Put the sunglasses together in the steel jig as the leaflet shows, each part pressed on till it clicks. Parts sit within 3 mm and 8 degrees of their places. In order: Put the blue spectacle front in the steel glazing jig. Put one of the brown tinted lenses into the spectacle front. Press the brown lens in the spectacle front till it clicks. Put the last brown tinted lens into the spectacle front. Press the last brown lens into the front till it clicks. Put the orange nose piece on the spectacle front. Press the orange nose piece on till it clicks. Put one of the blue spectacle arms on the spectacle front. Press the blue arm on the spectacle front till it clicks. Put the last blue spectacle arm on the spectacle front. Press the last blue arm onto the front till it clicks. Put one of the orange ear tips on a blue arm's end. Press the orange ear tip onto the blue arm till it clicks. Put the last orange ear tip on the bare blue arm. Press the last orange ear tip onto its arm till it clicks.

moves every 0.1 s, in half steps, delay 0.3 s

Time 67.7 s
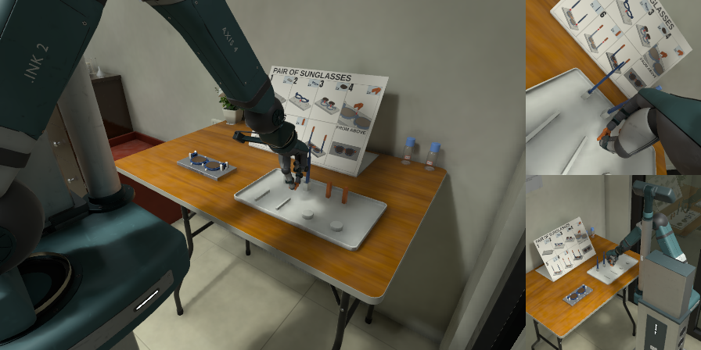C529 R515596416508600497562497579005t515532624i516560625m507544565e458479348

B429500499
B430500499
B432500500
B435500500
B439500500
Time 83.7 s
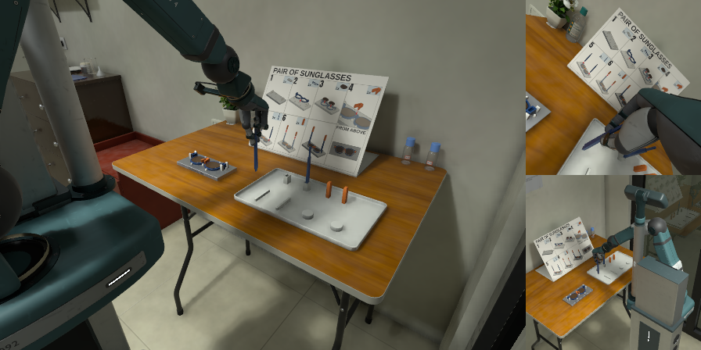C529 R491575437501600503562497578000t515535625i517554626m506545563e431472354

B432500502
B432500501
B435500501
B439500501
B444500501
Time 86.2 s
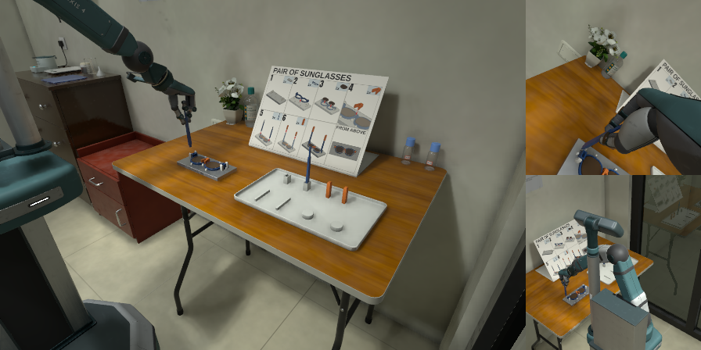C529 R439575479504600505568493573000t517535625i517554626m506545563e372472400

Rt500509497
hold
hold
R500504502498496500500
R498508504496494498500
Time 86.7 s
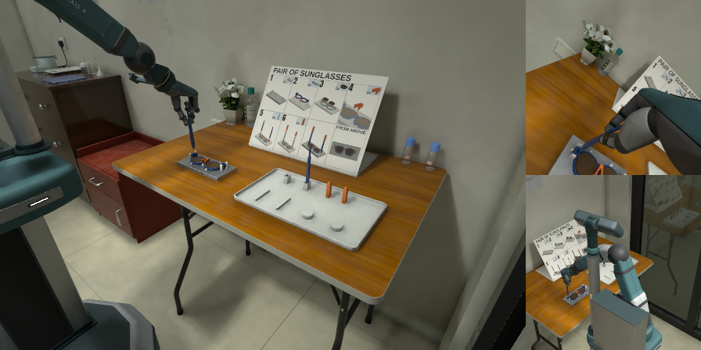C529 R440575478505600505568493573000t516535625i517554626m506545563e372472400

R498508504494494498500
R498508502494494498500
R498512502
R498514500
R500508500500500500500
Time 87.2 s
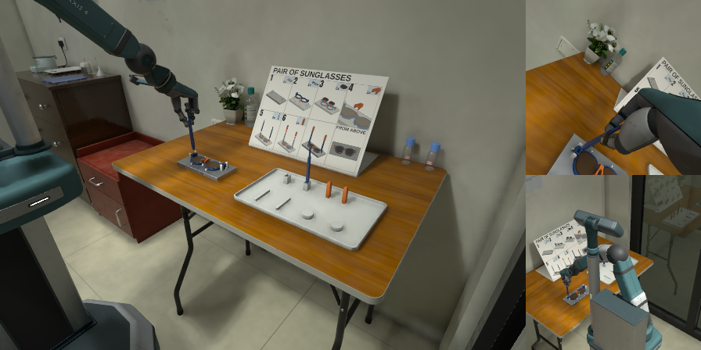C529 R440577478506600502565495576000t516535625i517554626m506545563e373473401

R500502500
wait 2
R500502498
R500504498502502500500
R500512498
R498516498
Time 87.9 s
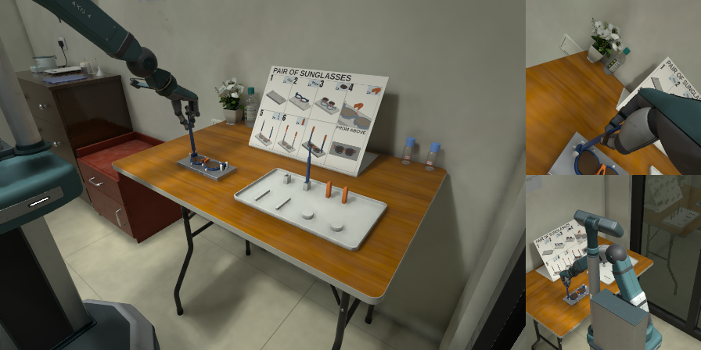C529 R440579478506600501564495576000t516535625i517554626m506545563e374473402

R500512500
hold
hold
Rt501507498i500492497
Rt500502499i500497499
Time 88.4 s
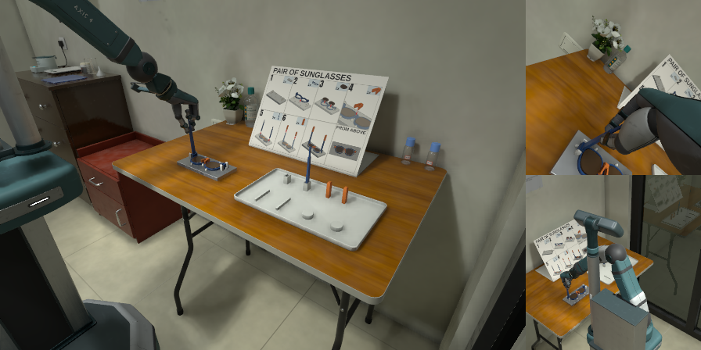C529 R440582478506600502565494576000t516535625i517554626m506545563e375474403

Rt500499500i500501500
Rt500497500i500503500
Rt500495500i500505500
Rt500490500i499513499m500498503
Rt500494500i499510500m500499507
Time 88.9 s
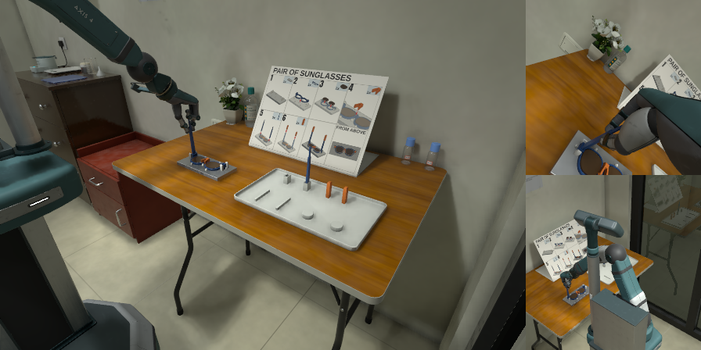C529 R440582478506600502565494576001t515534625i516555626m506545563e375474403

Rt500498500i499506500m500499505
Rt500502500m500500503
Rm500500502
R500494500m500500502
R500474500m500500502
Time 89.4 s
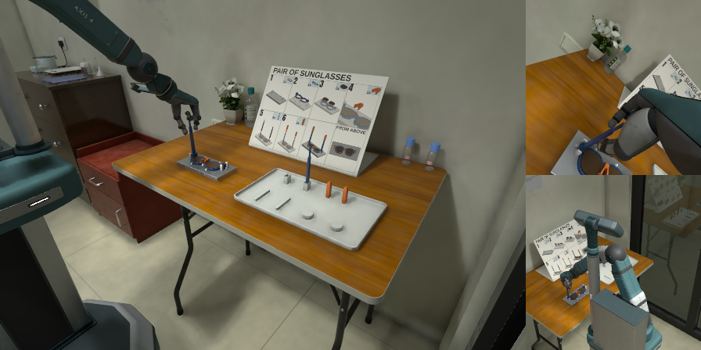C529 R440582478506600502565494576013t515527625i515567626m506543568e375474403

R500450500m500500502
R498440500m500500502
R498444498m500500502
R494466492498500502500m500500502
R488488486494500504500m500500502
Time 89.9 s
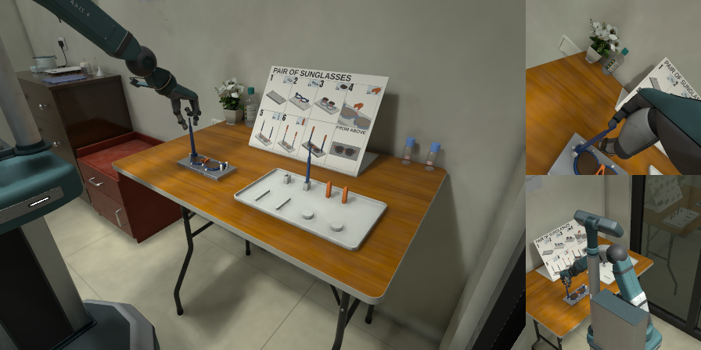C529 R440576478506600502565494576011t515528625i515566626m506543571e373472401

R487498482494500506500
R489500484494500506500m500501501
R492500490
hold
hold
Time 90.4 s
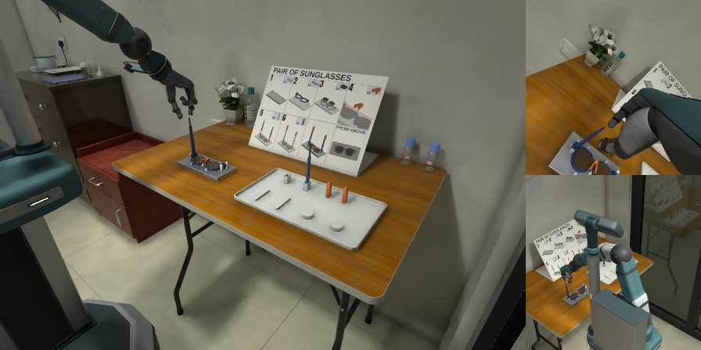C529 R438568475504600499565498576011t515528625i515566626m506543573e369470397

hold
R500504508
R500506512
R500508504
R498508494
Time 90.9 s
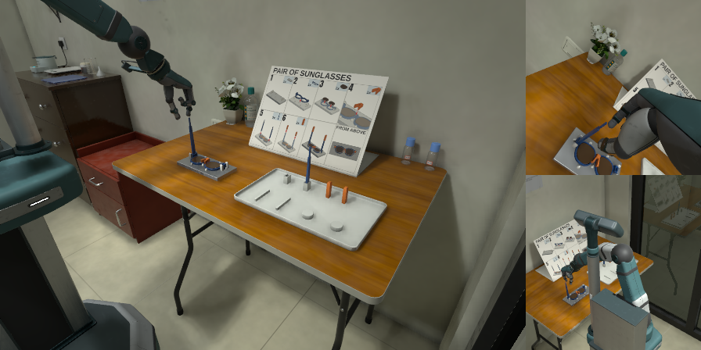C529 R437569475502600498565500576012t515528625i515566626m507544574e369470397

R498510490
R500516492i500499500
R500522496
R500526498
Ri499504501
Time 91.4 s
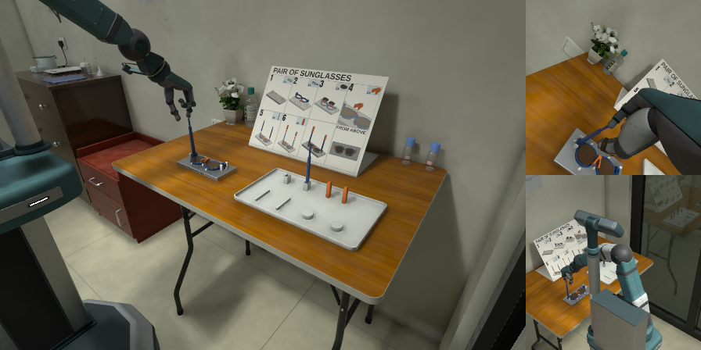C529 R437570474503600498565499576011t515528625i515564625m507544574e369470397

Ri499506501
Ri499507502
R498522496i499508502
R498520496i499509502
R498512498498500502500
R500502498i499509502
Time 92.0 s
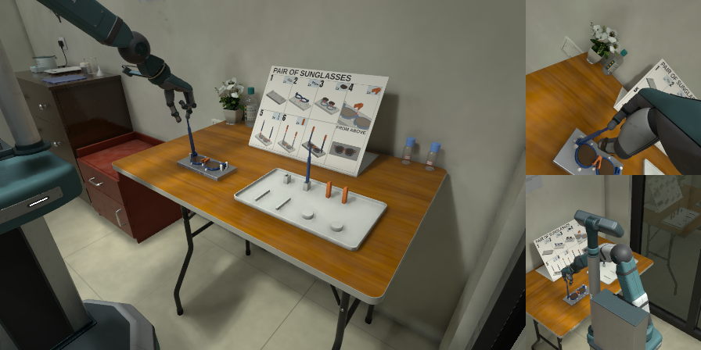C529 R437571474504600499565498576009t515528625i516561624m507544574e369470397

R500494500500500500500
R502488502t500499499i499506501
R502486512t500499500i500501501
R503490526500498500500i501497500
R504498548502496500500i501495499
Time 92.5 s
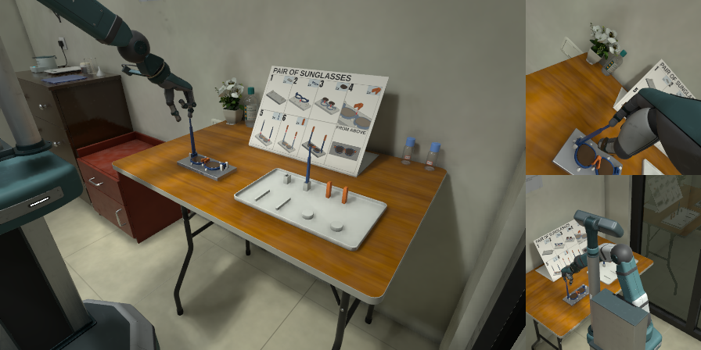C529 R437569475504600500565498576014t515528625i515571626m507544574e368470396

R504502566504496500500i500495499
R506504574504496502500
R506504574504496502500
R504502560504496500500
R501502540
